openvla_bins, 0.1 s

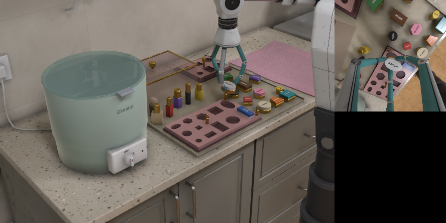R 194 -91 1666, 3 86 51, 63 38 -68, 34, tips 0 -22 198, 21 12 199, -21 13 199. Base. Camera 879, -4 -86 -51

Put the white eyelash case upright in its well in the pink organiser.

128 133 131 128 128 128 29 128 128 128 128 128 128 128 128 128 128 128 128
